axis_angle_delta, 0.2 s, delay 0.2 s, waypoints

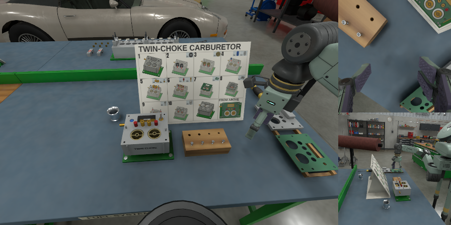R 579 -182 968, 0 0 -100, 85 -52 0, 81. Base. Head 13 45. Camera 236 18 1316, 69 15 -70, 22 -98 0

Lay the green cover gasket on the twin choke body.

position: 2.2 -9.8 -2.0; rotation: -0.02 0.00 -1.00 20.6
base: 0.0 0.0 0.0
